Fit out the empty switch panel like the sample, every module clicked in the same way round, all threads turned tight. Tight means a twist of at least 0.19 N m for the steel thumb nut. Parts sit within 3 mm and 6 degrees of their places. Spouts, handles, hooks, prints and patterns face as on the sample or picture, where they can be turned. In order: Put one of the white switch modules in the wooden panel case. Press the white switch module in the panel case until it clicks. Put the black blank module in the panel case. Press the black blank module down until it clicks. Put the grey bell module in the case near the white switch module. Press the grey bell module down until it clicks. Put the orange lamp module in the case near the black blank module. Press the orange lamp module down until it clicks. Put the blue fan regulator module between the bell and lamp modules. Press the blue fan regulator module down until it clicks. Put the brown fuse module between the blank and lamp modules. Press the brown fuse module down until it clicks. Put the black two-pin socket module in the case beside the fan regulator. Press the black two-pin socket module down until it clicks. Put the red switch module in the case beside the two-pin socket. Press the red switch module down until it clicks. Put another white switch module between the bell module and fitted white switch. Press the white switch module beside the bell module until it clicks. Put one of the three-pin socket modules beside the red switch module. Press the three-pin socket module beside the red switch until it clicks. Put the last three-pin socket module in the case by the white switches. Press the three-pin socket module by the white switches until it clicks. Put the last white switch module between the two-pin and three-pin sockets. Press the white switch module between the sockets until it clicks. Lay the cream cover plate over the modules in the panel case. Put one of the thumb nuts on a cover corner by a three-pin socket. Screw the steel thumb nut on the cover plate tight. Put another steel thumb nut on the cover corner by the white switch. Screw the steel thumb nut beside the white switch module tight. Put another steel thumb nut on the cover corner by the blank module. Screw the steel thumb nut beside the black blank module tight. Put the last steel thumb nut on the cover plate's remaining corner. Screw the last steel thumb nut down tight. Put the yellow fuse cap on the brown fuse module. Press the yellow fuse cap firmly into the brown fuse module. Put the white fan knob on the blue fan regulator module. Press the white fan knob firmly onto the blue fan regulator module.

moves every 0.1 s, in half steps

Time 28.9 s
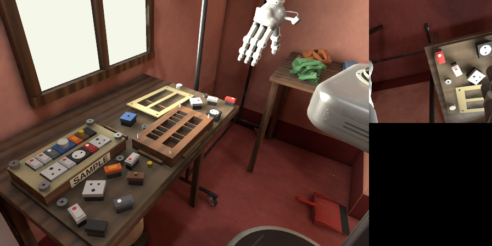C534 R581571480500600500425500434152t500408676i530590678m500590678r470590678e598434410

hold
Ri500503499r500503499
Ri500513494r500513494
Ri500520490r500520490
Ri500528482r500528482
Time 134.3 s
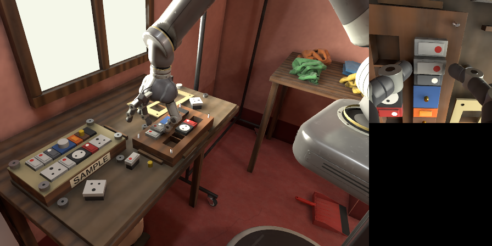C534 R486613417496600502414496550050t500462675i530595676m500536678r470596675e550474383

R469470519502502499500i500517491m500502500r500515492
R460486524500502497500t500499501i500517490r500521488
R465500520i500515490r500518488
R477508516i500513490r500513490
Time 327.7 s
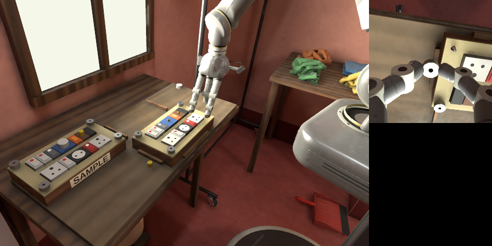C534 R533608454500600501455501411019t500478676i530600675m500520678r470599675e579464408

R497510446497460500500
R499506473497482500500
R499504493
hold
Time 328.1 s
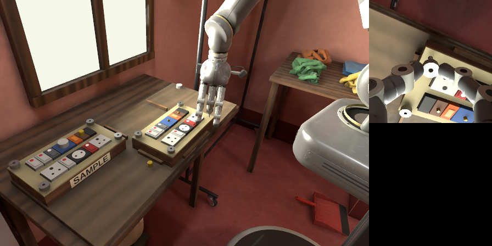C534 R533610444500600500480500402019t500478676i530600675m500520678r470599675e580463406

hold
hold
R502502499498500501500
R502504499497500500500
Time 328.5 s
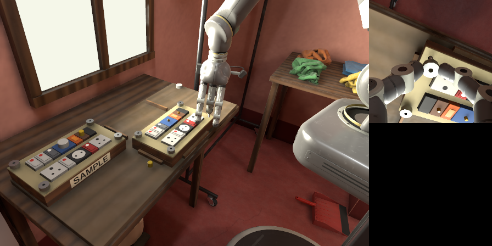C534 R533611444500600500479499402019t500478676i530600675m500520678r470599675e580463407

R501508502497500500500
R500510500
R502512499
R502512499
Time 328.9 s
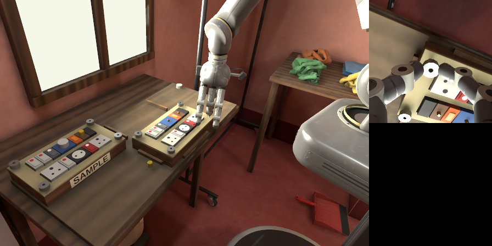C534 R533612444500600498479498402019t500478676i530600675m500520678r470599675e579464409

R500512500
R500510500
R500508500
hold
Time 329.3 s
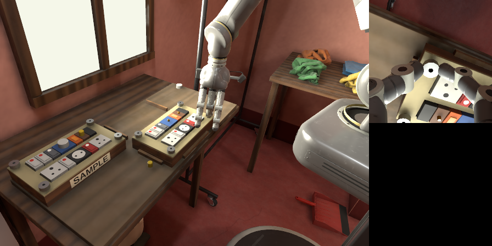C534 R533615444500600498479498402019t500478676i530600675m500520678r470599675e578465410

R500502500
hold
hold
hold
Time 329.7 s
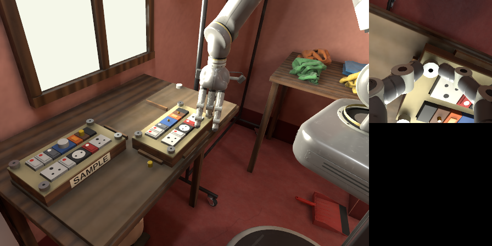C534 R533615444500600498479498402019t500478676i530600675m500520677r470599675e578466410

R501498502500496500500t500504499m500495498
R501496502498492501500t500501500m500499500
R501492502498482504500t500498500m500501500
R501488502498474507500t500497500m500502500
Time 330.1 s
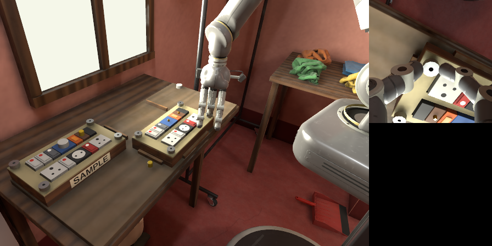C534 R533614444498600497489497401021t500478676i530600675m500522678r470599675e580465411

R500488500499472508500m500502500
R500494500499474508500t500497500i500503498r500503498
R498502501499484506500i500514492r500514491
R501508502499494506500t500498500i500515491m500501500r500519487
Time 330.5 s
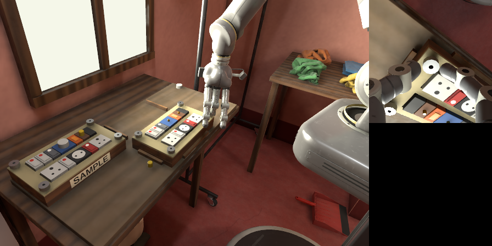C534 R533614444494600496505496400026t500475676i530608670m500523678r470606671e584465413

R501508502498500507500i500513491m500501500
R500506500i500507495r500513490
Ri500507494r500509493
Ri500509492
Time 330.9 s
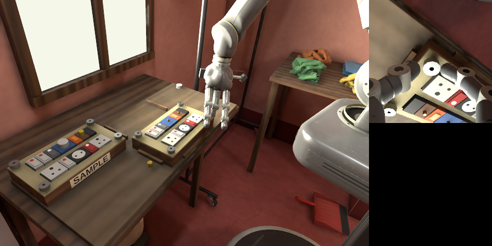C534 R533615444491599495505496400027t500474676i530618663m500524678r470622659e586465415

hold
Rr500501499
Rt500504500i500503498m500496500
Rt500505500m500495500
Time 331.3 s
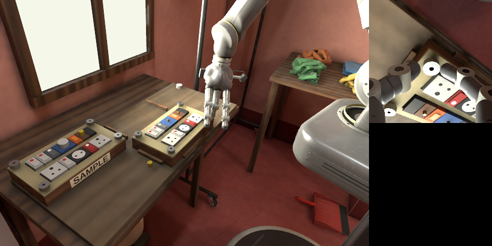C534 R533615444491599495505496400025t500475676i530625657m500523678r470624657e586465415

R502500499498502501500t500505500
Rt500501500m500499500
R500500500500502500500t500503499i500498502m500495498r500498502
R500500500500504500500t500506498i500495505m500489496r500493506
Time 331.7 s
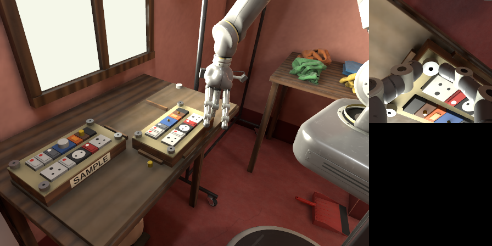C534 R533615444491599495503495400021t500477676i530625657m500521678r470624657e586465415

R500500500500508500500t500508496i500492507m500485494
R501500502499526498500t500508497i500492507m500487495r500492506
R501500502495550497500t500509497i500492506m500486495r500492506
R500500500492580496500i500491507r500492506e477498478
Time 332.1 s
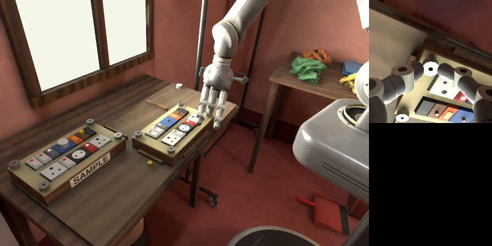C534 R533615444491599495475492404018t500479675i530615666m500520677r470614665e584465414

R500500500491602495500i500493505r500492505
R500500500491612495500i500492505r500492505
R500500500489614493500i500496503r500492505
R500500500488614494500i500496502r500492505
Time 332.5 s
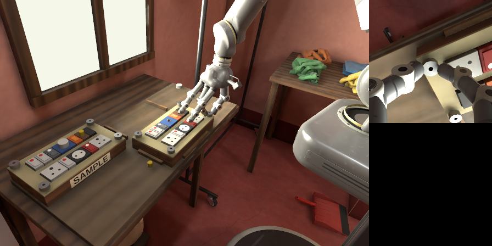C534 R533615444491599495410489457017t500479675i530608670m500520677r470605671e578464408

R500500500491614495500i500496502r500492505
R500500500491614495500i500499500r500494503
R500500500488612494500e466504471
R500500500488612494500
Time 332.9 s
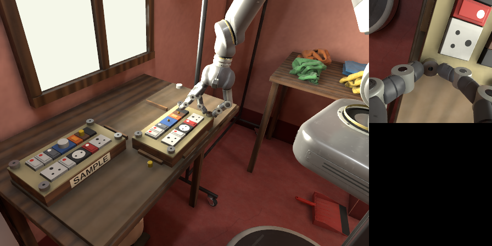C534 R533615444490599495409494542017t500479675i530600675m500519677r470597675e572465402

R500500500489614493500i500508495r500498501
R500500500489614493500
R500502500491614495500
R500502500491614495500
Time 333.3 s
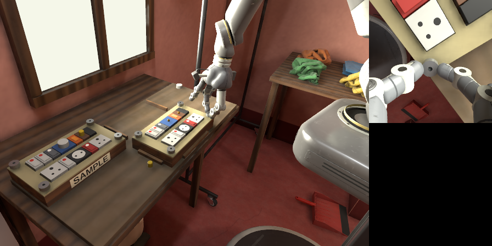C534 R533615444491599495474502597017t500478676i530604673m500519677r470596676e565466395

R500500500488614494500
R500502500488614494500e461516465
R500502500491614495500
R499502498491614495500
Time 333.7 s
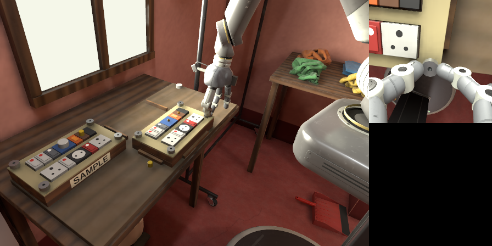C534 R533615444490599495558509581017t500478675i530604673m500518677r470596676e557470388

R499502498489614493500
R500502500488612494500
R499502498489612493500
R499502498489614493500
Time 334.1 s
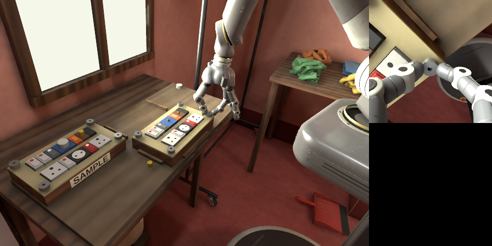C534 R533615444491599495598510518016t500479675i530604673m500518677r470596676e549475380

R498502501491614495500e456540458
R498502501491614495500
R500502500489610493500
R500504500491590495500
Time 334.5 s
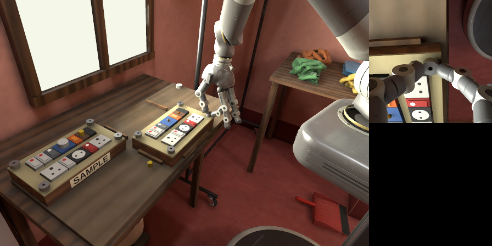C534 R533615444491599495571503430016t500480675i530604673m500519677r470596676e540483371

R500504500493564498500
R500502500496534498500
hold
R500504500500500500500
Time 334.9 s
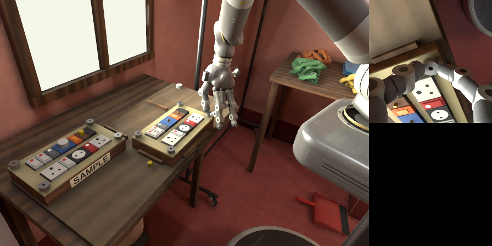C534 R533615444491599495553501415016t500480675i530604673m500520678r470596676e537487368

hold
hold
R500502500500494500500t500505498i500503498m500490496
R500500500500488500500t500502499i500501499m500496499
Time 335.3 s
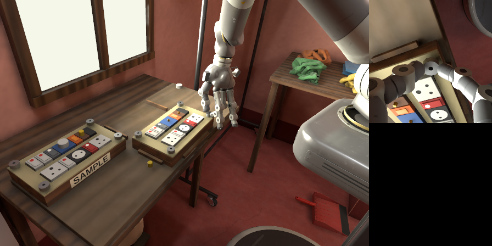C534 R533615444490599495554501416016t500480675i530604673m500520678r470596676e538487368

R500496500503470500500t500499500i500501500m500501500
R500492500504448502500t500498500m500502500
R501490502508420504500t500496500i500502499m500503499
R501492502509396505500m500503500
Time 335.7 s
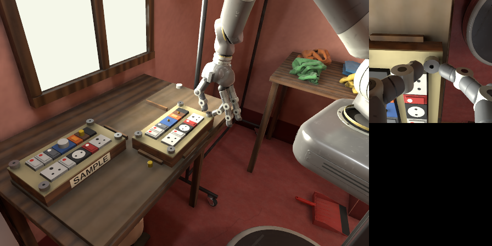C534 R533613444490599495588506452021t500478675i530605672m500522677r470596676e542481371

R502496499509386505500t500496500i500507496r500510495
R500498500509386505500t500497501i500511493r500517490
R500498500512386506500i500512491r500517490
R502498499511386507500t500498501i500507495r500515490e538472534
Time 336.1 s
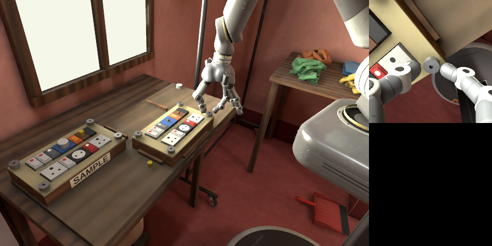C534 R533613444491599495592511538026t500474676i530615665m500524678r470612667e552473380

R502500499509386505500i500510492r500513490
R500500500511386504500i500508493r500510492
R500500500511386507500r500507494
R502500499511386507500i500504496
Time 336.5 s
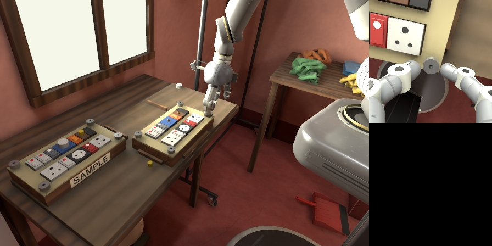C534 R533613444490599495529507595027t500474676i530620661m500524678r470624658e560468388

R501500502509386505500i500505496
R500498500509388505500i500503497
R500500500511388507500i500504496
R502500499511386507500
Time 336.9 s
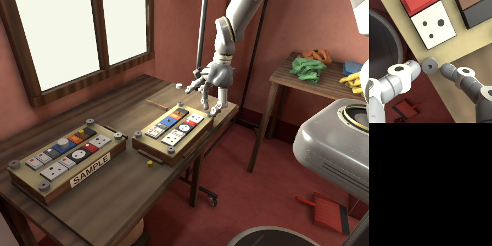C534 R533613444490599495445499584027t500474676i530624658m500524678r470624657e568465395

R500500500511386504500e523494522
R498500501511388504500
R500500500509388505500
R503498500511386507500
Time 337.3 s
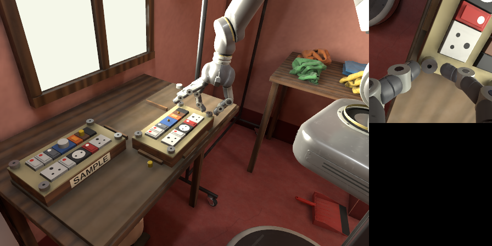C534 R533613444491599495401491511027t500474676i530625657m500524678r470624657e573464401

R501500502511386507500
R500500500509386505500
R500502500511386504500e520502522
R500504500511388507500
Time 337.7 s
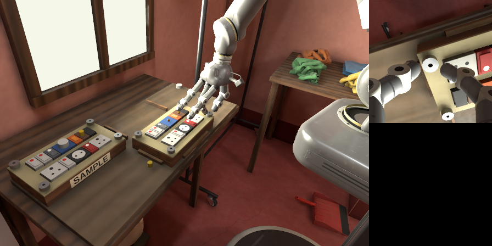C534 R533613444491599495422490438027t500474676i530625656m500524678r470624657e580463407

R500508500511388507500
R501510502509390505500
R500510500508410504500
R499506498507436502500
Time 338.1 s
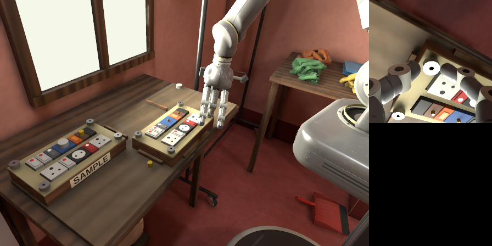C534 R533615444491599495490494401027t500474676i530625656m500524678r470624657e585465414

R500504497504468502500
R500502500501492502500
hold
hold
Rt500504500m500497500
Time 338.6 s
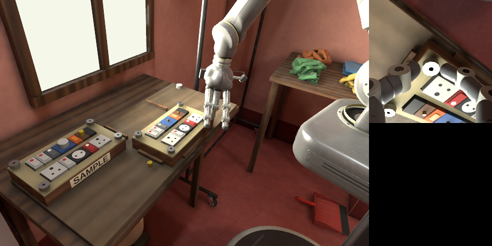C534 R533615444490599495505496400027t500474676i530625656m500524678r470624657e585465415

Rt500505500m500496500
R502500499499502498500t500505500m500496500
R502500499499504498500t500501500m500499500
R500500500t500504498i500497503m500494498r500499501
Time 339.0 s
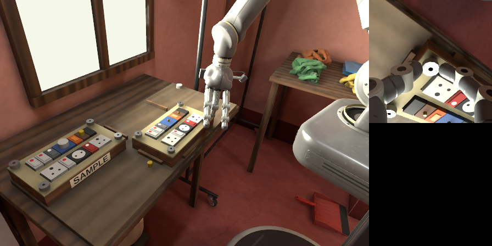C534 R533615444491599495503495400022t500477676i530625656m500522678r470624657e585465415

R500500500500506500500t500507497i500493506m500489496r500495505
R500500500497526500500t500509497i500493506m500486495r500490508e491498489
R500498500496550498500t500508497i500492506
R500498500492580496500t500509497i500492506m500486495r500492506
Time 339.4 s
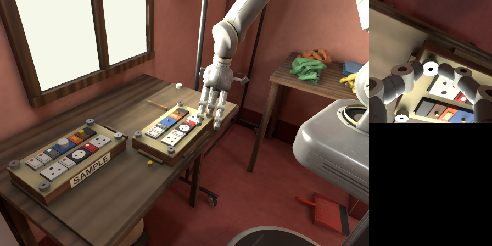C534 R533615444491599495475493403018t500478675i530617663m500520677r470616664e583465413

R500500500491604495500i500492506r500492506
R500500500489612493500i500492505r500492505
R500498500489614493500t500509497i500492505r500492505
R500500500491614495500i500492505r500493504
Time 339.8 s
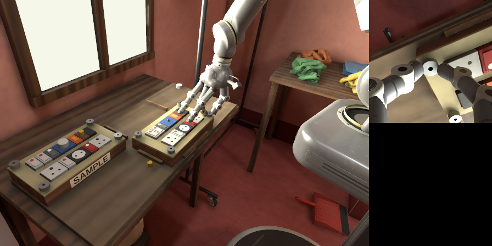C534 R533615444491599495410490457018t500478675i530607670m500519677r470606671e578465408

R500500500491614495500i500492505r500492504e468500469
R500500500489614496500i500492505r500493504
R500500500488614494500
R500500500489614493500i500495502m500488496r500495502
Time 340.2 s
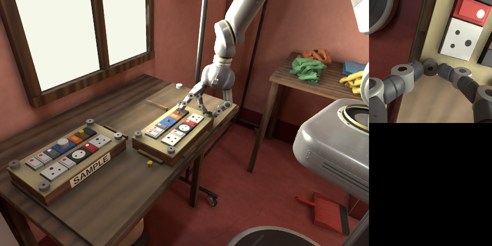C534 R533615444490599495406493532018t500478675i530600675m500519677r470600674e571465402

R500500500489614493500
R500500500491612495500e465508466
R500500500491612495500i500498501r500498501
R500500500489614493500
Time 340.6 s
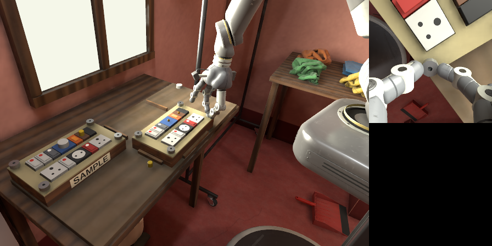C534 R533615444491599495474502597017t500478675i530596676m500519677r470595676e564467394

R500502500488614494500
R500502500489614496500
R500502500491614495500
R499502498489614493500e457524460
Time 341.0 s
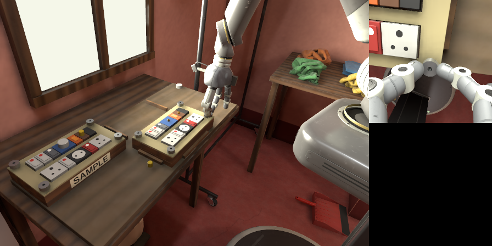C534 R533615444490599495549509587016t500479675i530595676m500518677r470594677e557470388

R499502498489614493500
R499502498489614493500
R499502498488614494500
R499504498489614496500
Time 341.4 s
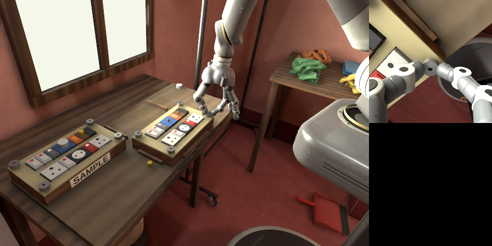C534 R533615444490599495599510506015t500481675i530595677m500519677r470594677e548476379

R500504500491614495500e456540458
R500502500489614493500m500487495
R499504498489610493500t500504499i500501499m500491497r500501499
R500504500491590495500t500502500i500506497m500494498r500507497
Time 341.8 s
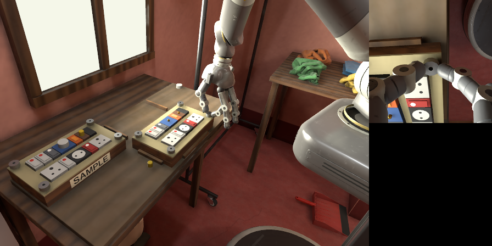C534 R533615444491599495571503430016t500481675i530595676m500520678r470595676e539484370

R500504500493564498500t500501500i500510495r500510495
R499504498496534498500i500511494r500511494
Ri500509495r500509495
hold
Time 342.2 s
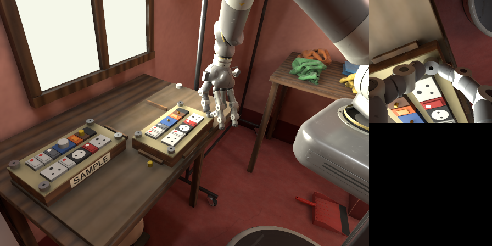C534 R533615444490599495553501415016t500481675i530607670m500520678r470607670e537488367

Ri500504498m500492498r500504498
Ri500502499m500494498r500501499
R500504500500496500500t500501500i500499500m500498500r500499500
R500502500500488500500t500499500i500497501m500501500r500498501
R502496499501470502500t500497500i500498501m500502500
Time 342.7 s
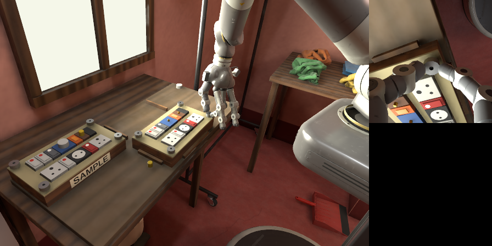C534 R533614444490599495556502417017t500481675i530607670m500521678r470608669e537488368

R502492499504446502500t500496500m500503499
R502492499508418504500
R502492499509396505500t500496500i500508495m500502500r500508495
R501496502509388505500t500496501i500512492r500512492
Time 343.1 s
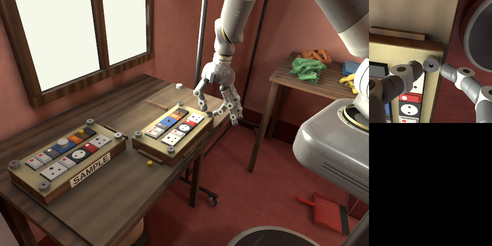C534 R533613444491599495593507463024t500477675i530608669m500524677r470609669e544479373

R501498502509386505500i500513490r500513490
R500498500511386507500i500510492r500510492
R499498498511386507500i500507494e538472531
R500500500512386506500t500499500r500504497
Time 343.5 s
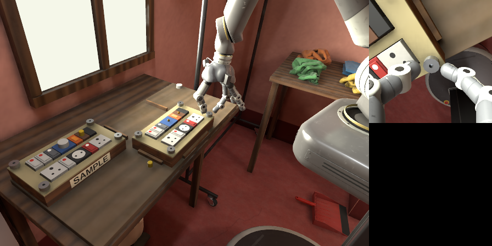C534 R533613444491599495587511548027t500474676i530622659m500524678r470623659e553472381

R500500500512388506500
R502500499509388505500r500501499
R502500499509386505500
R500500500509386505500
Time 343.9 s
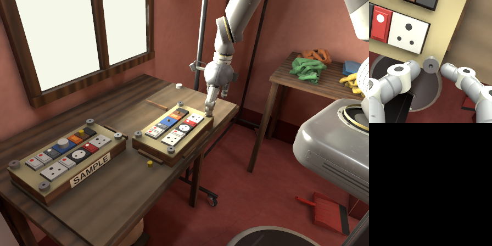C534 R533613444491599495529507595028t500474676i530624657m500524678r470624658e561467389

R500498500511386507500
R501498502511386507500r500502498
R501500502509388505500e526492526
R500500500511388504500
